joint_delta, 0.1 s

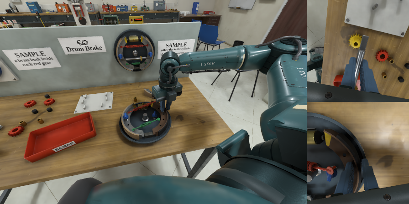R joints 104 62 -107 119 -87 82 -120, 396 -259 64, 1 0 -100, -7 -100 0, 17. L joints 103 51 -97 68 96 -97 -91, 544 392 154, 0 0 -100, 96 -30 0, 10. Torso joints 303. Base. Head -29 43. Camera 102 -40 436, 65 -35 -68, -48 -88 0

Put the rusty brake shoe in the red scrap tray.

R500500500500500500500485 L500500500500500500500490 E501500
